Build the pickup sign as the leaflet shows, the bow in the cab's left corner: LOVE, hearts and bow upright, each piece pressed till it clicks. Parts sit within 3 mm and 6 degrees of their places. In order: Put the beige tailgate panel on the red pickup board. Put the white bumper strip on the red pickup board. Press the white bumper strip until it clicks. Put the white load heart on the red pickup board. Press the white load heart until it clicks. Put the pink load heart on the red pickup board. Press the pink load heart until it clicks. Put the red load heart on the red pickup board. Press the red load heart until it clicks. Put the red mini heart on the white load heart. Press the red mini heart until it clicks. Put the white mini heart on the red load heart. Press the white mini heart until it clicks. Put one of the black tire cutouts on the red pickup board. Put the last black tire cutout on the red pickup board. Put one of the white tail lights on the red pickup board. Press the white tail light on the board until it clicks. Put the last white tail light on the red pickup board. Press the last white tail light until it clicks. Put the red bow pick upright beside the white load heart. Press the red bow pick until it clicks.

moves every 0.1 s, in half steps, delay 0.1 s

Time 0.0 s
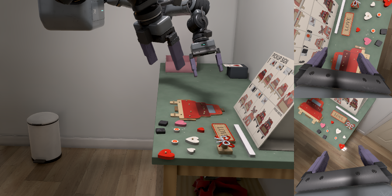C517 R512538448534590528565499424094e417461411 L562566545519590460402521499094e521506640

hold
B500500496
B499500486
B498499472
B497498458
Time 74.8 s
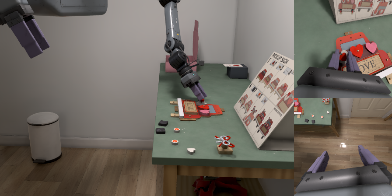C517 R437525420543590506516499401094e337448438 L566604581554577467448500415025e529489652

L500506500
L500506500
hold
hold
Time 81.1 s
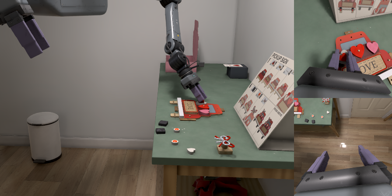C517 R437525420543590506516499401094e337448438 L566605580555577467448501415025e530490650

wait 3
L500502500
L500504500498500502510
L500504500500500502507
L500500500500500500500
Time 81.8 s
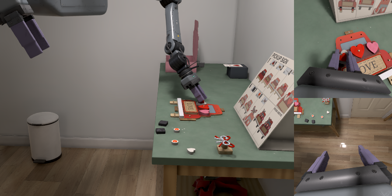C517 R437525420543590506516499401094e337448438 L566606580554577467448500415025e530490650

L500500500
hold
hold
L500498500
L500486500
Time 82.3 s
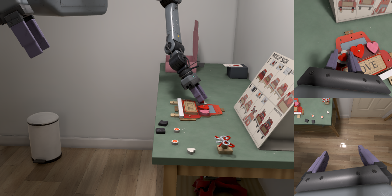C517 R437525420543590506516499401094e337448438 L566606580554577467448500415032e530490650

L498474496500502500500
L494474473500506500500
L486480445500510500500
L478488416500514500500
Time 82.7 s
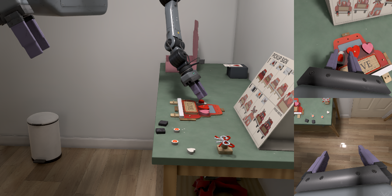C517 R437525420543590506516499401094e337448438 L565601576553577465445500416032e529488652

L474496402500518500500
L474500392498520500500e532528444
L474500392498520500500e533526438
L472498392500520500500e529528436
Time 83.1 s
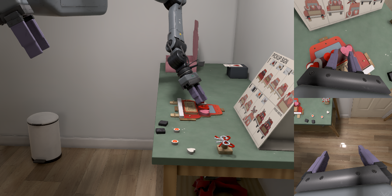C517 R437525420543590506516499401094e337448438 L560600554548577458434499425032e535493643

L470500393500520500503e525528434
L472500394500520500500e524526430
L472500394500520500500e522524427
L472500394498520500500e518524425
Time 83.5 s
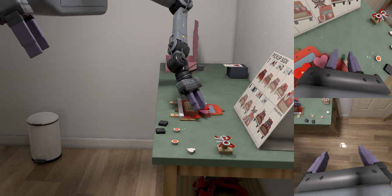C517 R437525420543590506516499401094e337448438 L554600530541577451424500435035e541499628

L472498394498520500500
L470498395500520500500
L470500395500520500500
L472500394500520500500
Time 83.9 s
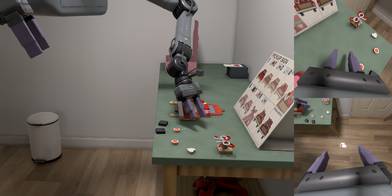C517 R437525420543590506516499401094e337449438 L547600507533576445415500448035e544504611

L472498394500520500500
L472498396500520498500
L470500395498520500503e489508409
L470504395498520500500
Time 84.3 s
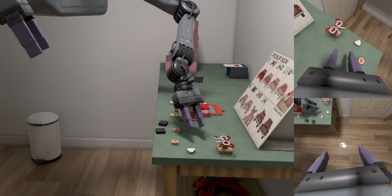C517 R437525420543590506516499401094e337449438 L542600486526576441408500460035e543508592

L474508402500518500500
L480518424500512500500
L488522451500506500500
L492518479500504500500
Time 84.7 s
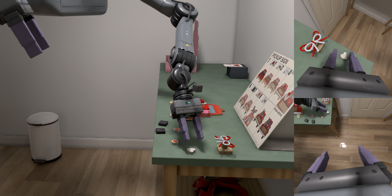C517 R437525419543590506516499401094e337448438 L536603463518576437404500473038e539510573

hold
hold
hold
hold
hold
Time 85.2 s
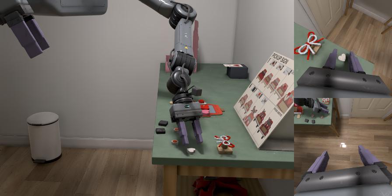C517 R437525420543590506516499401094e337448438 L535604462517576437403500474038e537512570

L500512500
L500522498500498500500
L498524498
L500520500
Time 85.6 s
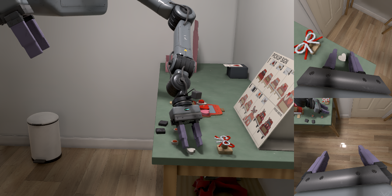C517 R437525420543590506516499401094e337448438 L535607462517576437404500473038e536513569

L500512502
L500504500
hold
L500500500500500500476
hold
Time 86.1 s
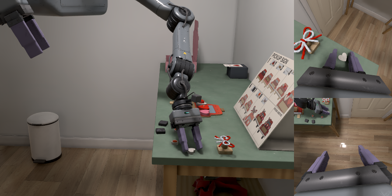C517 R437525420543590506516499401094e337448438 L535610462518576437404500473038e534514569

hold
hold
hold
hold
hold
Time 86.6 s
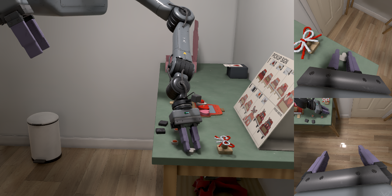C517 R437525420543590506516499401094e337448438 L535610462518576437404500473025e534514569

hold
L500486500
L500470502
L507458517500498500500
L513456537500496500500
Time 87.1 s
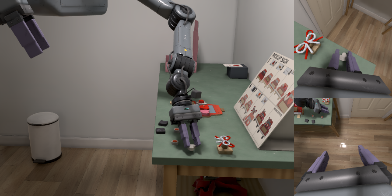C517 R437525419543590506516499401094e337448438 L535605462518575437404500473025e536513570

L523466568500490500500
L529484593500486500500
L530496603500486500500
L532500605500486500500
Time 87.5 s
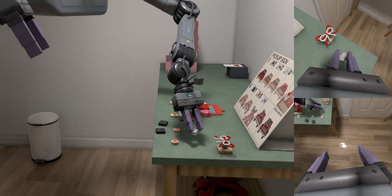C517 R437525420543590506516499401094e337448438 L541599479523575439406500465025e542508584

L532502605500484500500
L532502605500484500500e507478585
L532500603500486500500
L532500603500486500500
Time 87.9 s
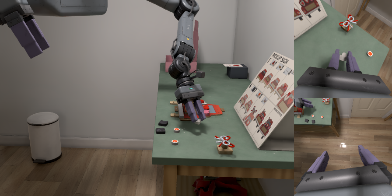C517 R437525420543590506516499401094e337448438 L548599502530575442411500454025e545505604

L530502605500484500500
L532502605500484500500
L534500605500484500500
L532502605500486500500
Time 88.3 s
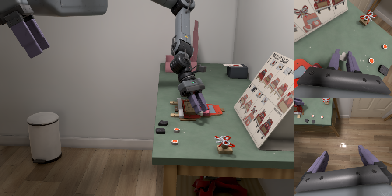C517 R437525420543590506516499401094e337448438 L555599525537576446417500444025e543500622

L530502605500486500500
L532500603500484500500
L532502603500484500500e478468556
L530504599500486500500
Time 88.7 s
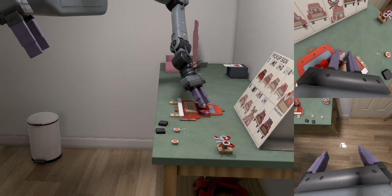C517 R437525420543590506516499401094e337448438 L562599549543576450424500435025e537494638

L524510578500490498500
L516516555500494498500
L508514527
L503510508
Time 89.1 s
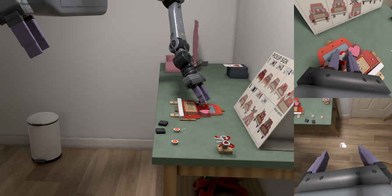C517 R437525420543590506516499401094e337449438 L566602564546575453429500430025e533490646

L500506498
hold
L500500500
hold
hold
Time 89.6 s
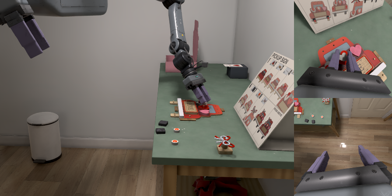C517 R437525420543590506516499401094e337449438 L566603564546575453429501430025e533491646

L500504500500500502500
L498508502
L498508502
L500508500
L502508500
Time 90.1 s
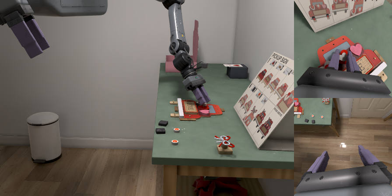C517 R437525420543590506516499401094e337449438 L566604565546576453429500430025e533491646

L500506500
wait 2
L498504500
L496504500
hold
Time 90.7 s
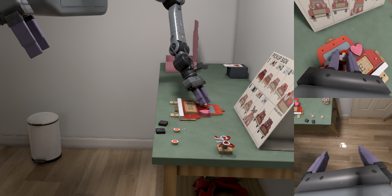C517 R437525420543590506516499401094e337449438 L566605565546575453429500430025e533492645

L498502500
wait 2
L500502500
L500502500500500500510
L500500500500500500507
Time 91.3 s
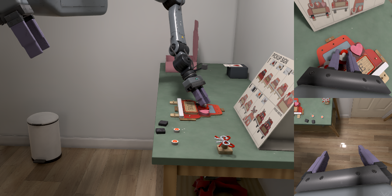C517 R437525420543590506516499401094e337449438 L566605564546576453429500430025e533492645

hold
hold
L502498500
L502488500
